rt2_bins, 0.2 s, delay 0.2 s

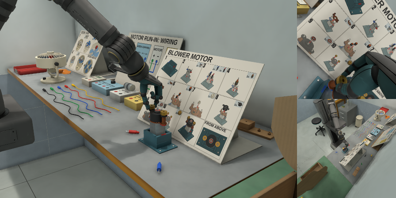R 516 -181 122, 1 -1 -100, 100 -2 1, 8, tips 12 25 105, 14 52 105, 5 38 58. Base. Camera 18 -863 411, 55 78 -30, 81 -58 -1

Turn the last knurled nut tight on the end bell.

0 128 128 128 128 128 128 210 123 128 128 130 128 128 128 128 128 128 128 128
